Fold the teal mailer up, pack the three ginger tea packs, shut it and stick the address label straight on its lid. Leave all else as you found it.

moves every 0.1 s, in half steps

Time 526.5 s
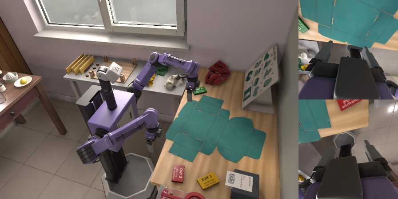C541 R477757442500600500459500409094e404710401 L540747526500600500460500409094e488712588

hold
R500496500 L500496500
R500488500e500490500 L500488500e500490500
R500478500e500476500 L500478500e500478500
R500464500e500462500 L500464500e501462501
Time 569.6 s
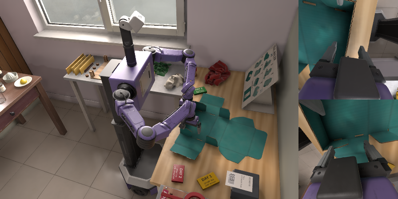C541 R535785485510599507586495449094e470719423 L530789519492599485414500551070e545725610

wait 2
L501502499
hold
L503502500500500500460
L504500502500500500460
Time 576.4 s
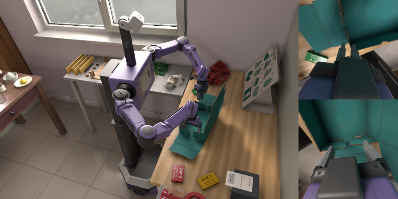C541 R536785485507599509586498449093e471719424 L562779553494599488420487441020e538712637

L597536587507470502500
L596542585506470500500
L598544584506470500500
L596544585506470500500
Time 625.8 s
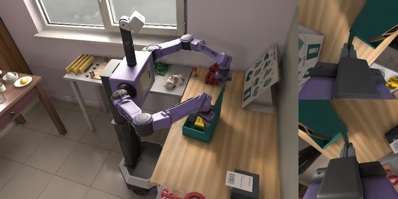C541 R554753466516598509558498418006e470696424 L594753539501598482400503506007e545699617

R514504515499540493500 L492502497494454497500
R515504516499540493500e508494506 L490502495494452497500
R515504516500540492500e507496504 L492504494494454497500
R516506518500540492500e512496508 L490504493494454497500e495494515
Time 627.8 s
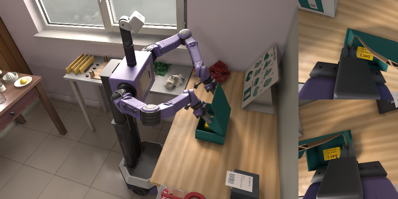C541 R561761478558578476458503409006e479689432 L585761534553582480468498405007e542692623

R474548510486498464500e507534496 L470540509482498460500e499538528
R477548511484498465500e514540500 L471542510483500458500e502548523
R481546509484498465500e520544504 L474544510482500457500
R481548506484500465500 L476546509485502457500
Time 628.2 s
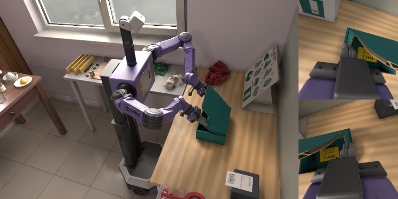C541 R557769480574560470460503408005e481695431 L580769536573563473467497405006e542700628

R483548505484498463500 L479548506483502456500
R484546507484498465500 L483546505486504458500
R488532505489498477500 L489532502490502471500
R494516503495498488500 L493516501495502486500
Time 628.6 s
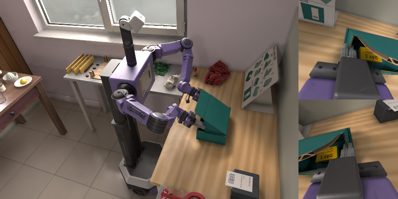C541 R555776481584542466461503408002e485705434 L577776537584543468465497406006e543711627

hold
R500500500
hold
R500500500500502500522
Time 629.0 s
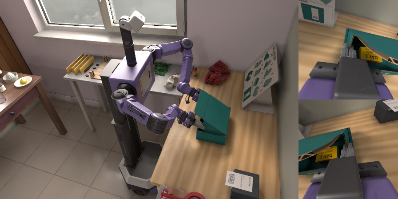C541 R555776481584542467462503408004e485706434 L577776537584543467465497406006e543711627

hold
hold
hold
R496498501
R476486506500498503500
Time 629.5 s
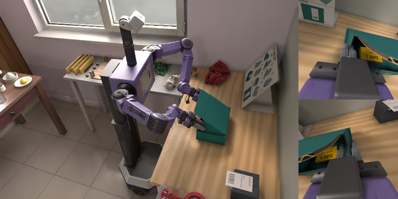C541 R555776481584542466461503408024e485706434 L577776537584542467465497406006e543711627

R454474507498496504500
R449472493495492510500
R456482467492490518500 L500500500
R468492437489488527500
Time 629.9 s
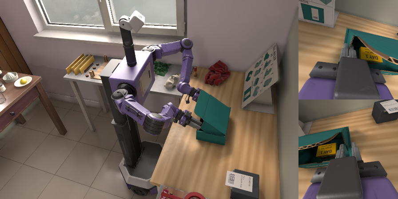C541 R547772480583546468465499406024e480702430 L577776537584542467465497406006e543711627

R472498417486484535500
R475500409485482536500
R479500416484478539500
R491500437487476536500
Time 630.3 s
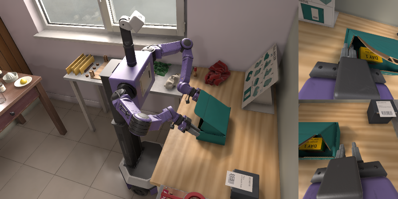C541 R542772465575560472477484404024e463691422 L577776537584542467465497406006e543711627

R506502459487472536500
R516504477489468535500
R525504485489466532500
R526502490490466531500e512456524
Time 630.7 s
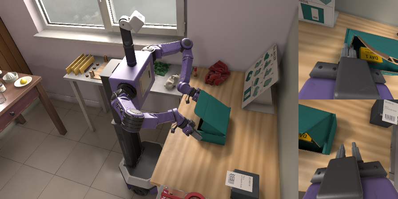C541 R544772459565573481500475403024e458683422 L577776537584542467465497406006e543711627

R526502492490466531500e523456531
R526502492490466534500e531456536
R526500492490466534500e535454541
R526500492490466531500
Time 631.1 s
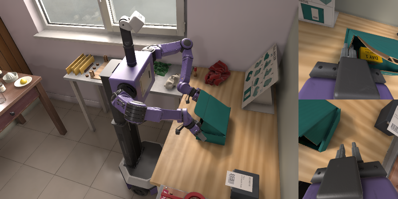C541 R549773457553584489525472407024e463676428 L577776537584542467465497406006e543712627

R526500492490466531500
R526502492490466531500
R524502494492466532500
R523502492492466532500
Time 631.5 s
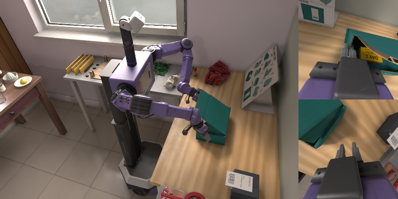C541 R554773456538592493549473417024e470673434 L577776537584542467465497406006e543712627

R524502494493464531500
R526502495493464531500
R528504498495464530500
R534508501498464530500
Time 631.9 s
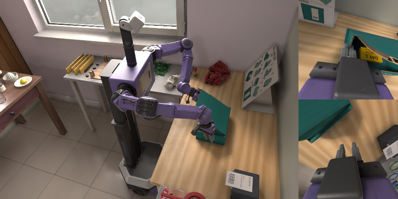C541 R558773455521598495570482431024e477679435 L577776537584542467465497406006e543712627

R537512504500462530500
R542518510505462528500
R545520513506462527500
R548522516508462526500
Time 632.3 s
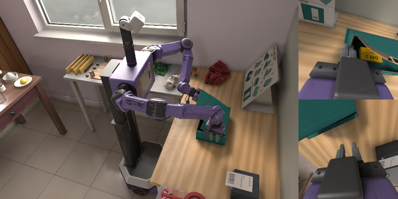C541 R565776456503600500586497449024e488688441 L577776537584542467465497406006e543712627

R543518514508464523500
R529514511507476516500
hold
L500500500
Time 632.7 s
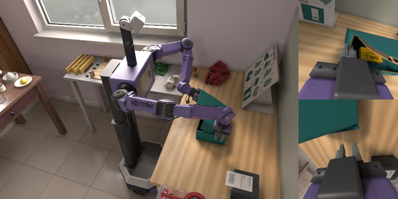C541 R571779458491600504593509464024e496697449 L577776537585542467465497406006e543712627

hold
hold
R508500512500500500540
R512502524500500500540
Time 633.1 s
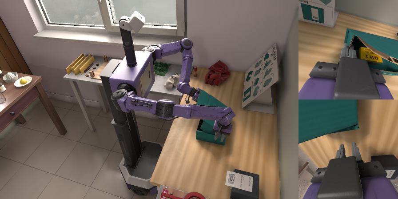C541 R571779458492600503593509464029e496697450 L577776537584542467465497406006e543712627

R517502536500500500540
R516502535499500499534
R515504530e514514517
R510510526
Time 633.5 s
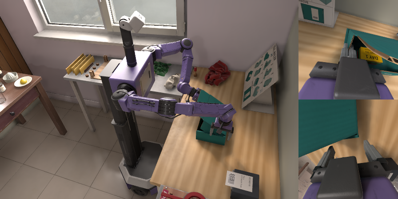C541 R574779464492600503593509464094e499699454 L577776537584542467465497406006e543712627

R506520519
R502528514
R495526510
R490520507
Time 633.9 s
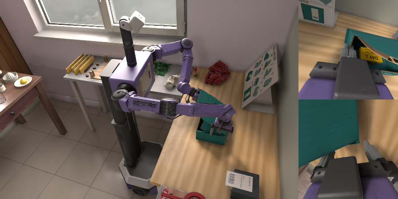C541 R575783467492600503593509464094e500702455 L577776537584542467465497406006e543712627

R490522504
R493528501
R497524500
hold
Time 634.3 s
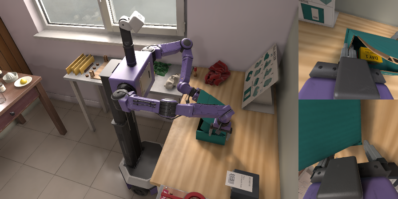C541 R573785468492600504593509464093e500702455 L577776537584542467465497406006e543712627

R500524500
hold
hold
L501500499500500500514
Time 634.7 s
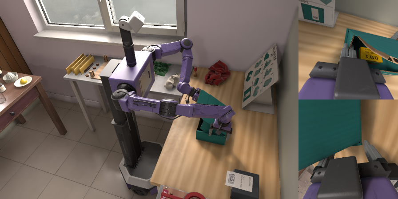C541 R573785468491599505593510464093e500703456 L577776537584542467465497406006e543712627

hold
hold
hold
L499498499
